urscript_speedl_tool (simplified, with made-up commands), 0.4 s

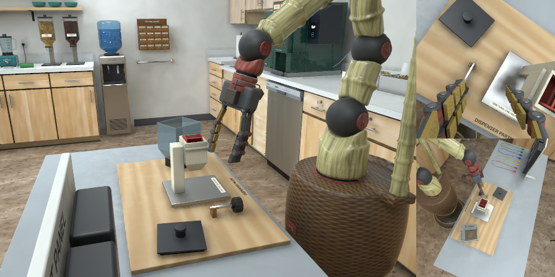R 38 317 878, -28 96 -9, -75 -16 64, 64. Camera 496, 0 31 95, 100 1 0

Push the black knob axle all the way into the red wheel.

speedl(in_tool([-0.037, -0.076, 0.077, -0.09, 0.18, 0.65]), a=5)
rq_move(138)
